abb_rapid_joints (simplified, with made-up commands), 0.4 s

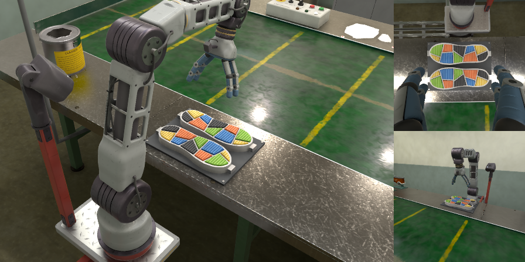R joints 3 8 89 -1 103 -93, 713 -22 218, -34 0 -94, -1 100 0, 126, tips 19 -74 147, 18 74 147, -18 74 147, -18 -74 146. Torso joints 205. Camera -170 -614 879, 63 46 -62, 60 -80 2
MoveAbsJ [2.7,8.5,88.8,-0.9,102.8,-93.1], v10, fine, tool0;
g_MoveTo 126.1;
Set_thumb [18.5,-73.8,146.9];
Set_index [18.4,73.9,146.8];
Set_middle [-18.4,74.0,146.8];
Set_ring [-18.4,-74.3,146.5];
Set_torso [204.5];

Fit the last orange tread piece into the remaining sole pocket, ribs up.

Stop;
